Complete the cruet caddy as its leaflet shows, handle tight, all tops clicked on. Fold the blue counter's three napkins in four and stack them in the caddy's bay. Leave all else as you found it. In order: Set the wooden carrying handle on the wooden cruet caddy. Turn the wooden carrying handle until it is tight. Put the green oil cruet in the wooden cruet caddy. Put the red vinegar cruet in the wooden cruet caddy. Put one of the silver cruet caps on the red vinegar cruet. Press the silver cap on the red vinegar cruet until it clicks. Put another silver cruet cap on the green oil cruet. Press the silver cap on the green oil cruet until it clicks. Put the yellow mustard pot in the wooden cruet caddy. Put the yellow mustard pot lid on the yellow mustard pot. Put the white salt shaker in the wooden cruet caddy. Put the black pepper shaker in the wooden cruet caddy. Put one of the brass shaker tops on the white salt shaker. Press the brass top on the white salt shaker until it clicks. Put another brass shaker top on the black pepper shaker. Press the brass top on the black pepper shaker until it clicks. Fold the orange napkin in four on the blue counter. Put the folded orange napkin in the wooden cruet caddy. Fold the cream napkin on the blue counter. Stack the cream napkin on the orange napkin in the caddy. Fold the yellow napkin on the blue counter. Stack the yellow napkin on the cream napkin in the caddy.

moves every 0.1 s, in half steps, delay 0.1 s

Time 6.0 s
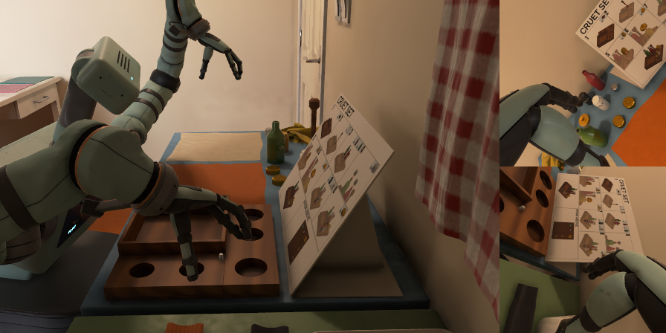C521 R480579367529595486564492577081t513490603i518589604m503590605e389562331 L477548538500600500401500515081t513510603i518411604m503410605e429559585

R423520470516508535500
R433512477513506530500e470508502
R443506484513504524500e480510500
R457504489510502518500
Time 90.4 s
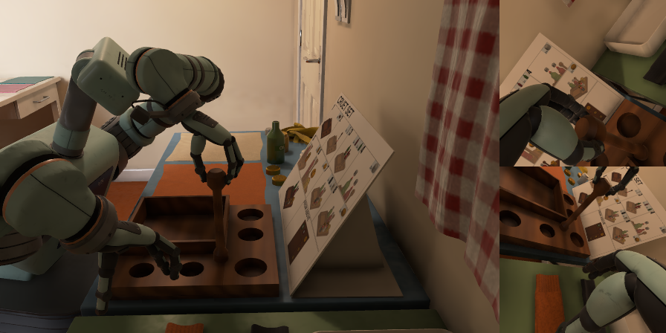C521 R460584360500600500569500572081t513490603i518589604m503590605e377564332 L482570417501600500405501531027t513481604i517441606m503442605e474548496

L497500503500566503500e540580508
L497500503500566500500
L496500501500566500500
L496500501500566500500
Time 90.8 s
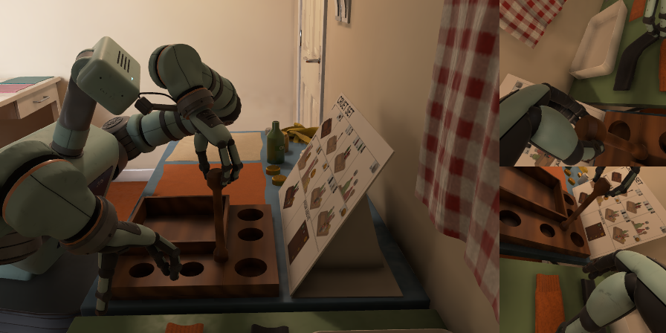C521 R460584360500600500569500572081t513490603i518589604m503590605e377564332 L482570417500600500431500572027t513481604i517441606m503442605e481563498

L497500503500568500500
L497500503500568500500e507558482
L497500503501566501500
L497500503501566501500
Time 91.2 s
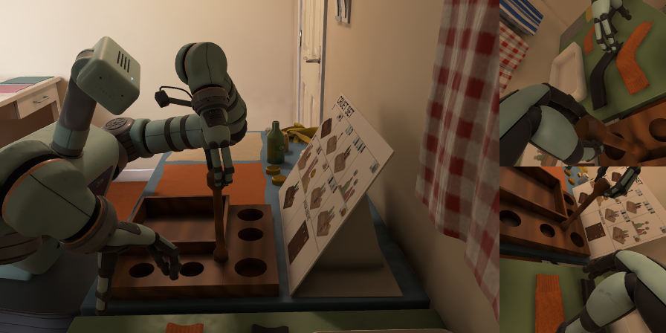C521 R460584360500600500569500572081t513490603i518589604m503590605e377564332 L482570417500600500475500597027t513481604i517441606m503442605e482574495

L496498504500568500500
L496498504500566500500
L497498503500566500500t500480494e487508465
L497498503500566500500
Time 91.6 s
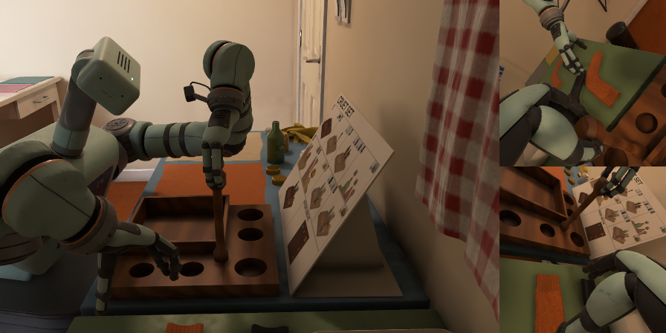C521 R460584360500600500569500572081t513490603i518589604m503590605e377564332 L482570417500600500525500597027t513481604i517441606m503442605e480576489

L497498503500566500500
L497498503500564500500
L497498503500552500500e483466478
L497498503501536499500
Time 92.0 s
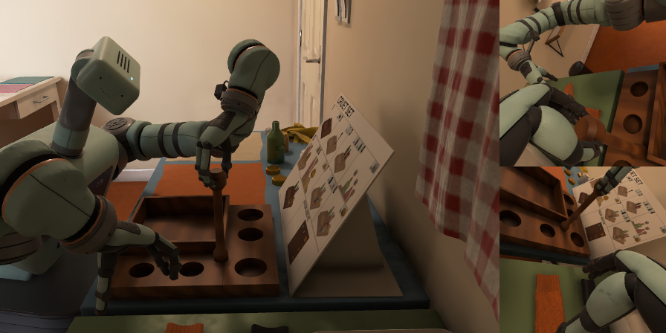C521 R460584360500600500569500572081t513490603i518589604m503590605e377564332 L482570417499600499568501574027t512481604i517441606m503442605e477571484

L497498503501518499500
L497498503
L499498504500500500500
hold
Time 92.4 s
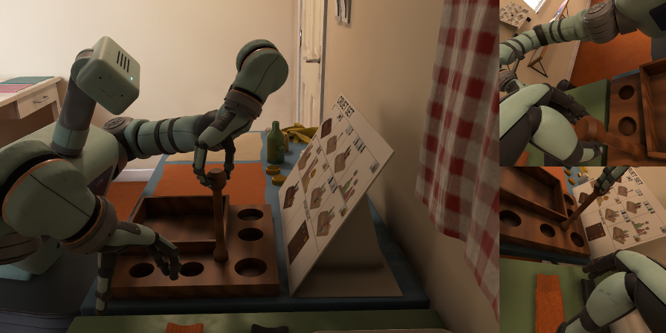C521 R460584360500600500569500572081t513490603i518589604m503590605e377564332 L482570417500600500576500565027t512481604i517441605m503442605e476569482

Lt501484496i500512497m501505498
Lt500495499i500504499m500502499
Lt500501500i500499500m500499500
Lt500501500i500499500m500499500
Lt500502500i500498500m500498500
Lt500502500i500498500m500498500
Lt500505500i500494500m500493500
Lt500508500i500491500m500490500
Lt501506500i500493500m500492500
